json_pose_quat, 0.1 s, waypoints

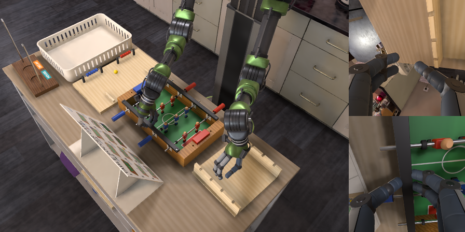R 682 81 954, -4 1 -100, -100 -1 4, 12, tips 0 -15 144, 12 14 146, -12 14 147. L 674 510 1049, 58 9 -81, -76 41 -50, 25, tips 0 21 145, 12 -21 147, -12 -21 146. Base. Camera 1174 755 2056, -43 -45 -78, -73 69 1
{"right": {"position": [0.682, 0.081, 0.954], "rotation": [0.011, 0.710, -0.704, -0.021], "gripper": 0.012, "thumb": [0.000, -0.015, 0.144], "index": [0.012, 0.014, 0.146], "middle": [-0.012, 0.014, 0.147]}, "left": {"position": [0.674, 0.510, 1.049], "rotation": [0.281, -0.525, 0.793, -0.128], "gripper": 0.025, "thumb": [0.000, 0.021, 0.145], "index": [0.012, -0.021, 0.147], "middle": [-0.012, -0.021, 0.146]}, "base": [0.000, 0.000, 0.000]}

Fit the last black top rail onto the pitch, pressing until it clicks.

{"right": {"position": [0.683, 0.082, 0.946], "rotation": [0.013, 0.709, -0.705, -0.021], "gripper": 0.001, "thumb": [0.000, 0.013, 0.128], "index": [0.012, -0.010, 0.135], "middle": [-0.012, -0.012, 0.134]}, "left": {"position": [0.675, 0.509, 1.049], "middle": [-0.012, -0.021, 0.147]}}
